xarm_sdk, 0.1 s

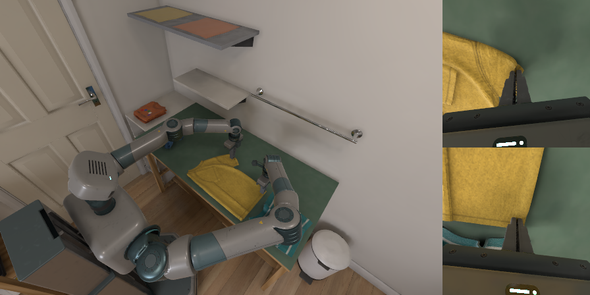R 681 -299 15, 0 0 -100, 100 -1 0, 3. L 764 -8 15, 0 0 -100, 100 0 0, 3. Base. Camera 75 -496 995, 52 44 -73, 66 -75 2
right.set_servo_cartesian([680.8, -298.9, 15.4, -180.0, -0.3, 89.6])
right.set_gripper_position(18)
left.set_servo_cartesian([763.8, -8.1, 14.7, -179.9, -0.1, 89.9])
left.set_gripper_position(23)
base.move(0.0, 0.0, 0.0)

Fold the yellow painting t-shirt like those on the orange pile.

right.set_servo_cartesian([678.4, -298.6, 15.1, -179.9, -0.1, 89.6])
right.set_gripper_position(10)
left.set_servo_cartesian([761.3, -8.0, 12.6, -180.0, -0.2, 89.9])
left.set_gripper_position(13)
base.move(-0.2, 0.0, 0.0)
